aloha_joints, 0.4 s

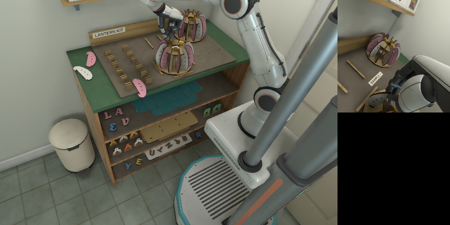R joints -20 35 76 -69 94 83, 708 83 1026, 3 -5 -100, 21 -98 6, 0, tips 22 55 176, 33 75 178, 11 76 178, -15 61 79, -31 59 72. Torso joints 530. Base. Camera -261 678 1699, 54 -37 -75, -49 -87 7
[-0.358, 0.602, 1.334, -1.204, 1.639, 1.441, 0.00, 0.022, 0.055, 0.176, 0.033, 0.075, 0.178, 0.011, 0.076, 0.178, -0.015, 0.061, 0.079, -0.031, 0.059, 0.072, 0.530, 0.000, 0.000, 0.000]

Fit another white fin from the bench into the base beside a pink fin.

[-0.357, 0.616, 1.341, -1.197, 1.622, 1.459, 0.00, 0.025, 0.090, 0.161, 0.029, 0.056, 0.169, 0.008, 0.061, 0.169, -0.015, 0.061, 0.079, -0.031, 0.059, 0.072, 0.530, 0.000, 0.000, 0.000]
